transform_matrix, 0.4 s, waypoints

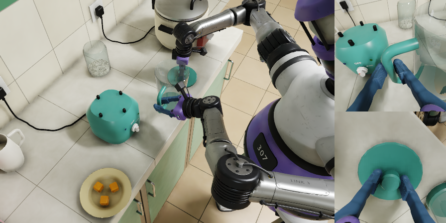R 284 -495 29, 0 0 -100, 38 93 0, 34. L 431 -285 116, 66 -61 -43, -65 -75 7, 15. Camera 566 348 948, -15 -58 -80, -97 24 0
right matrix: -0.927 0.375 0.000 0.284 0.375 0.927 0.003 -0.495 0.001 0.003 -1.000 0.029; gripper: 0.034
left matrix: 0.364 -0.653 0.664 0.431 -0.237 -0.754 -0.613 -0.285 0.901 0.066 -0.429 0.116; gripper: 0.015

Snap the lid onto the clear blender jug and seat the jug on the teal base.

right matrix: -0.927 0.376 0.000 0.283 0.376 0.927 0.004 -0.496 0.001 0.003 -1.000 0.079; gripper: 0.000
left matrix: 0.364 -0.653 0.664 0.431 -0.236 -0.754 -0.613 -0.285 0.901 0.067 -0.428 0.116; gripper: 0.000
